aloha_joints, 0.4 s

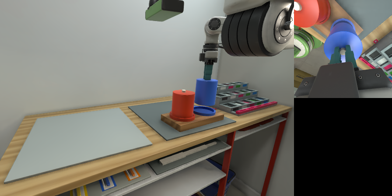R joints 89 95 -79 137 102 -93 -10, 665 -183 221, 0 0 -100, 87 -50 0, 16. Torso joints 457. Base. Camera 65 364 316, 90 -34 -26, -35 -94 2
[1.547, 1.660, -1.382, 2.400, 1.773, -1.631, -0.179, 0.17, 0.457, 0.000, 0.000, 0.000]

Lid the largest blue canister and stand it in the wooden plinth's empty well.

[1.546, 1.636, -1.426, 2.409, 1.725, -1.619, -0.176, 0.00, 0.458, 0.000, 0.000, 0.000]
